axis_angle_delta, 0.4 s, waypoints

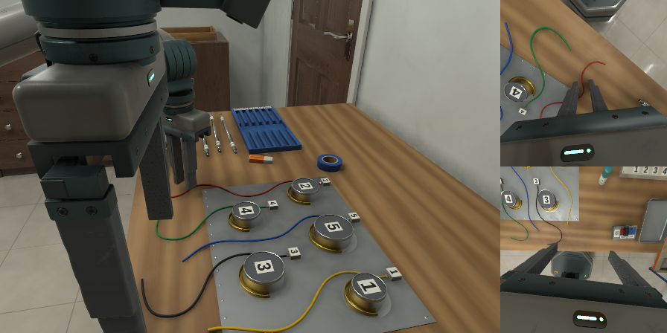R 568 -78 1021, 0 0 -100, 0 -100 0, 128. L 544 346 831, 0 0 -100, -78 63 0, 26. Camera 638 -288 1228, 7 86 -50, 100 -8 1

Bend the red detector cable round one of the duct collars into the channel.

right position: 0.0 0.0 0.0; rotation: 0.68 -0.73 -0.03 0.1
left position: 0.1 0.0 -2.2
